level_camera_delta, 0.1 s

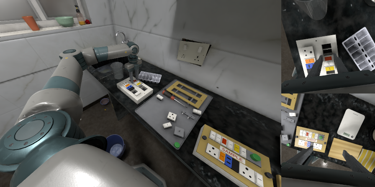R 531 296 32, 0 100 0, 84 0 -55, 128. L -53 483 640, 0 100 1, 72 -1 69, 45. Base. Camera 1386, 0 71 71, 100 0 0

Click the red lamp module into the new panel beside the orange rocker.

R500500500 L500519499500500500490 B500500500
